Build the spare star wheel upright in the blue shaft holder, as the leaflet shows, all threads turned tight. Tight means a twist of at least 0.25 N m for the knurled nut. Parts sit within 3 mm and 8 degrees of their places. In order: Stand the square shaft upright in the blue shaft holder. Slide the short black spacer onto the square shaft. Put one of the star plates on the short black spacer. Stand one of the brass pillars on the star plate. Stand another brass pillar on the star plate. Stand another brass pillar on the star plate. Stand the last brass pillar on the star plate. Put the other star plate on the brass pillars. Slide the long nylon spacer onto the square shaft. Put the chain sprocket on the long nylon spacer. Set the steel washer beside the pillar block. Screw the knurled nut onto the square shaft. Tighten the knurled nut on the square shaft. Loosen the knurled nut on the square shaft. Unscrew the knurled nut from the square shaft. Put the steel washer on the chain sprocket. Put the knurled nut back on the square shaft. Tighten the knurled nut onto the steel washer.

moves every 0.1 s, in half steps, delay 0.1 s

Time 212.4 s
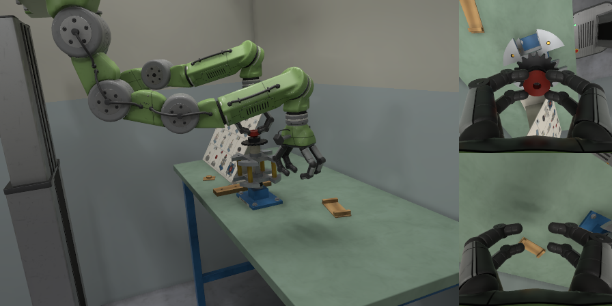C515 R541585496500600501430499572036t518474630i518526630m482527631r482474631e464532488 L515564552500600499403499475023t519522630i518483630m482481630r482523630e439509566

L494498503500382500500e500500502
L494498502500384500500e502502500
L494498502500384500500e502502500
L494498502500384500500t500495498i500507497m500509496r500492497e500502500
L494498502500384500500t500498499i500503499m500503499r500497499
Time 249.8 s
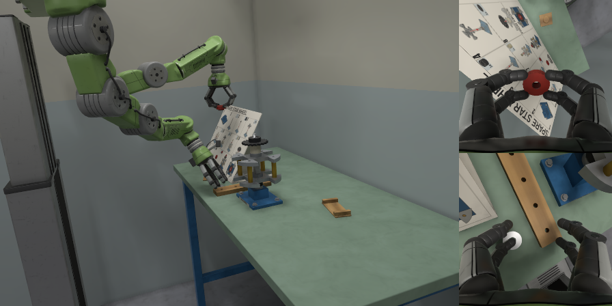C515 R481613583550582474492474404072t518456646i518544646m482544646r482455647e426540528 L486553649500600500404500527024t519521630i518481630m482482630r482521631e424510607

R498458500510512503500t500508491i500492489m500491489r500510489
R500474502519526508500t500511487i500488485m500488485r500513485
R501482508529544514500t500511488i500489488m500489488r500512488
R501484512534558521500t500508493i500490494m500490494r500511494 Li501509495m501509496r501490495
R499488516536564523500i500497498m500497498r500503498e533484509 Li501509495m501509496r501489495
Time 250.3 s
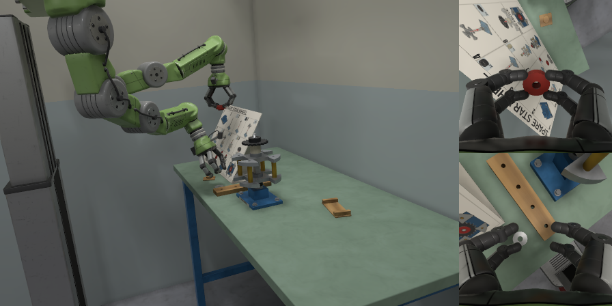C515 R481605585534592479464492407042t518470631i518529631m482529631r482471631e430538527 L486552649500600500404500527024t519521630i518481630m482482630r482521631e424510607

R500492520536566525500t500503500i500496500m500496500r500505500 Li501509495m501509496r501490495
R498496520536568525500t500504500r500503500 Li501509495m501509496r501490495
R497498518532564525500t500496504i500495499m500495499r500505499 Li501509495m501509496r501490495
R497500514524552522500t500502500i500499500m500499500r500501500 Li501509495m501509496r501489495
R499506510517538517500 Li501509495m501509496r501489495
